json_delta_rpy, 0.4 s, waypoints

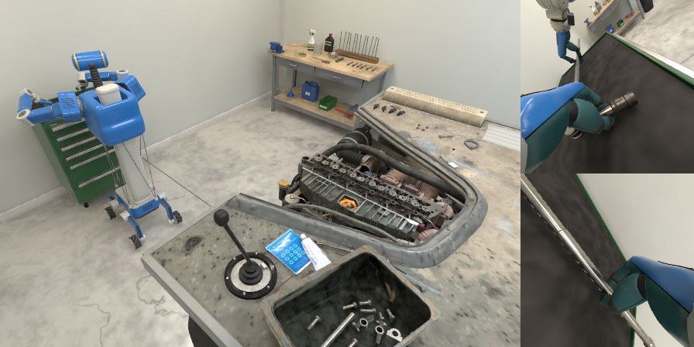R 689 -83 17, 1 -27 -96, 100 5 0, 0, tips 17 40 122, 21 49 125, 7 46 122. L 617 254 -13, 0 0 -100, -19 98 0, 0, tips 15 -48 123, 22 -53 125, 4 -45 122. Base. Camera -2207 675 1137, 56 -56 -61, -71 -71 0

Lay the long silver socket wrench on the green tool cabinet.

{"right": {"position": {"x": -2.2, "y": 0.3, "z": -6.7}, "rotation": {"roll": -0.6, "pitch": -0.2, "yaw": 0.0}, "thumb": {"thumb_x": 4.4, "thumb_y": 34.1, "thumb_z": -19.0}, "index": {"index_x": -2.6, "index_y": -26.5, "index_z": -15.1}, "middle": {"middle_x": -1.8, "middle_y": -7.6, "middle_z": -5.2}}, "left": {"position": {"x": -2.1, "y": -0.7, "z": 1.1}, "rotation": {"roll": -0.3, "pitch": 0.0, "yaw": -4.5}, "grip": 0.05, "thumb": {"thumb_x": 0.3, "thumb_y": 14.2, "thumb_z": 0.8}, "index": {"index_x": -0.2, "index_y": -12.2, "index_z": -0.4}, "middle": {"middle_x": 1.1, "middle_y": -12.3, "middle_z": 1.4}}}
